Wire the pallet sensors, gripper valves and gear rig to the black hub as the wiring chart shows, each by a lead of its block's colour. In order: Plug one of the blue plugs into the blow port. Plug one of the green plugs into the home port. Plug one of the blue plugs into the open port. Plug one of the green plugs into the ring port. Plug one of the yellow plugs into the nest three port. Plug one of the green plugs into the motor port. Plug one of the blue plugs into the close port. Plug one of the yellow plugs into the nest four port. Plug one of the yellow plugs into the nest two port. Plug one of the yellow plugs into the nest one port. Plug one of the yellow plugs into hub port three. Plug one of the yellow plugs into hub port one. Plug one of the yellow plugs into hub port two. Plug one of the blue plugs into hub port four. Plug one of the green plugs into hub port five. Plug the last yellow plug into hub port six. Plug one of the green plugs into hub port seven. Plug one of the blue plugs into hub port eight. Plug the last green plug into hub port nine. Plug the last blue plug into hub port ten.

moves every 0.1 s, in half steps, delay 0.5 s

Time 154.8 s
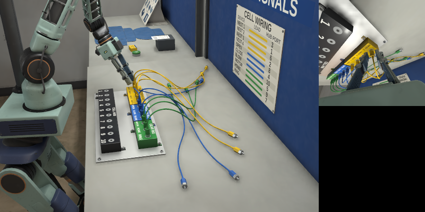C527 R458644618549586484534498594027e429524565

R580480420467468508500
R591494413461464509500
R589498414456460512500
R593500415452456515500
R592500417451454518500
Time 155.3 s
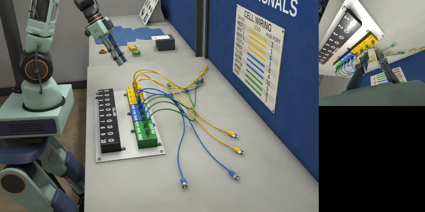C527 R455624613549585481524508597034e413515554

R588500418449452520500e553516480
R586500420450454522500
R584500421450456522500
R583500423448456524500
R581500426449456528500
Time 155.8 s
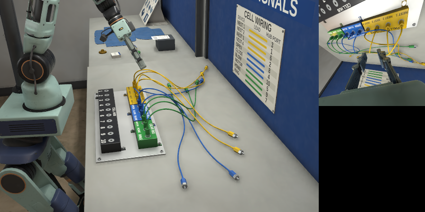C527 R479623590548581466484546587040e417516548

R583500425450458530500
R581500426450460532500
R581500426450462534500e555534481
R587500422451462536500e555538479
R588504420453464538500e553540481
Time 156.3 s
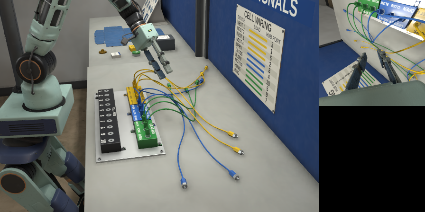C527 R502623569547573450441568543040e432521543

R588512420454466539500e554544485
R586530420456468539500e559554490
R578556430459472536500e564566493
R565576442465476533500
R555590452470480530500
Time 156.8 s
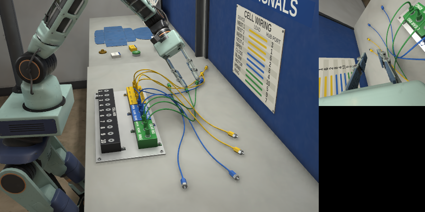C527 R527623546544561434412546484040e446531538

R541586466478484521500
R528574477487488513500
R516550490
R506526499498498500500
hold
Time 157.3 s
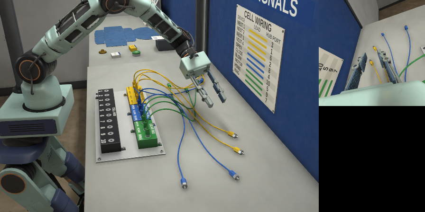C527 R544639530540552425410508458040e463549537

R500500500
R500500500
hold
hold
hold
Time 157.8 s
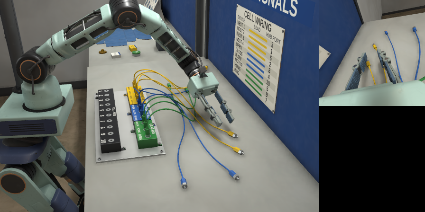C527 R548650527540550423412499453040e469558538

R518516508502484500487e504506489
R537532516502470500500e505510485
R532550513500468500500e507516488
R519556512500472500500e510518489
R508550506500482500500
R502532501
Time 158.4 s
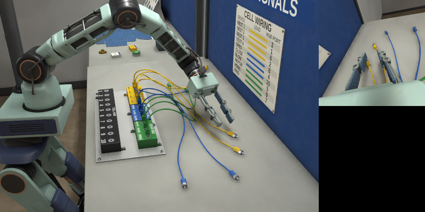C527 R550651527544550425414500449039e469558537

R500518500
R500506500
hold
R500506500500500502490
R500506500500500502490
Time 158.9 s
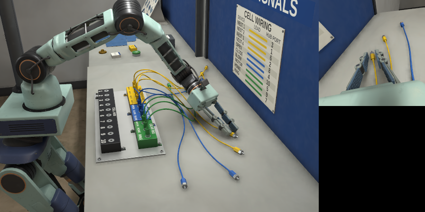C527 R555663529557550435425500434027e471563535

R500506500500500502490
R498506499500500502478
hold
hold
hold
hold
